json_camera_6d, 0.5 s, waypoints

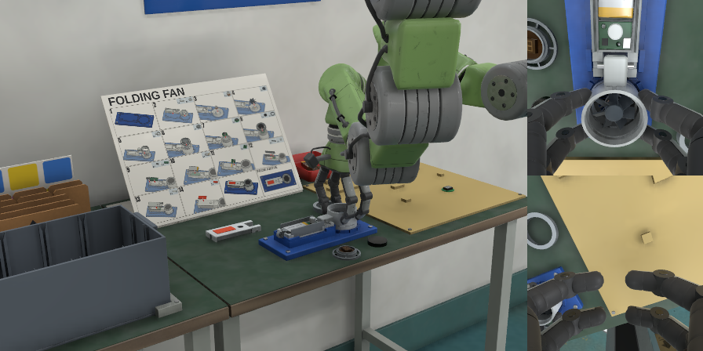R 270 -41 1465, 3 95 31, 97 -9 20, 17, tips 18 -17 130, 18 17 130, -18 17 130, -18 -17 130. L 158 72 1388, 2 95 31, -54 -25 81, 41, tips 19 28 146, 18 -29 146, -18 -29 146, -18 28 146. Base. Camera 1327, -3 -95 -31
{"right": {"position": [0.270, -0.041, 1.465], "rotation": [-0.223, -0.298, 0.928, 0.975, -0.093, 0.204], "gripper": 0.017, "thumb": [0.018, -0.017, 0.130], "index": [0.018, 0.017, 0.130], "middle": [-0.018, 0.017, 0.130], "ring": [-0.018, -0.017, 0.130]}, "left": {"position": [0.158, 0.072, 1.388], "rotation": [-0.844, 0.188, -0.503, -0.536, -0.253, 0.805], "gripper": 0.041, "thumb": [0.019, 0.028, 0.146], "index": [0.018, -0.029, 0.146], "middle": [-0.018, -0.029, 0.146], "ring": [-0.018, 0.028, 0.146]}, "base": [0.000, 0.000, 0.000]}

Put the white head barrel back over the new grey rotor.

{"right": {"position": [0.270, -0.041, 1.466], "rotation": [-0.223, -0.296, 0.929, 0.974, -0.093, 0.204], "gripper": 0.018, "thumb": [0.018, -0.017, 0.130], "index": [0.018, 0.016, 0.130], "middle": [-0.018, 0.017, 0.131], "ring": [-0.018, -0.017, 0.131]}, "left": {"position": [0.158, 0.080, 1.390], "rotation": [-0.844, 0.185, -0.504, -0.536, -0.246, 0.807], "gripper": 0.026, "thumb": [0.019, 0.009, 0.139], "index": [0.018, 0.001, 0.136], "middle": [-0.018, 0.000, 0.135], "ring": [-0.018, -0.001, 0.136]}, "base": [0.000, 0.000, 0.000]}
